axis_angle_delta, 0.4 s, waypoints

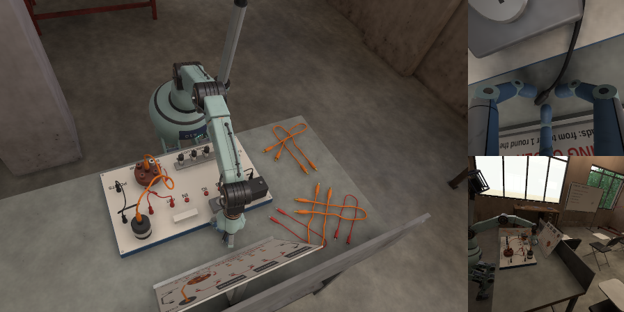R 642 -109 9, 4 -4 -100, 76 65 0, 30, tips 0 -23 133, 20 11 133, -20 12 133. Base. Camera 1020 -379 1047, -52 33 -79, 43 90 10

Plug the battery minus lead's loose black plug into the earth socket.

position: 0.0 0.0 -0.2; rotation: 0.11 0.16 0.98 0.3; gripper: 2.4; thumb: 0.0 0.3 -0.1; index: -0.3 -0.2 -0.2; middle: 0.3 -0.2 -0.2
base: 0.0 0.0 0.0
